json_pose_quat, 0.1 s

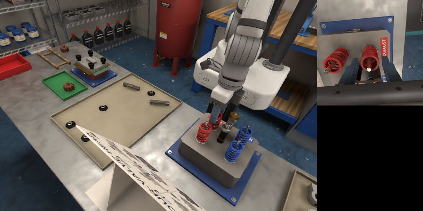R 375 102 146, 0 0 -100, -100 1 0, 46. Base. Camera 841 207 570, -59 -44 -68, -64 77 6
{"arm": {"position": [0.375, 0.102, 0.146], "rotation": [0.002, -0.704, 0.711, -0.001], "gripper": 0.046}, "base": [0.000, 0.000, 0.000]}

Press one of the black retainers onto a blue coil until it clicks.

{"arm": {"position": [0.377, 0.098, 0.182], "rotation": [0.003, -0.704, 0.710, -0.001], "gripper": 0.032}}
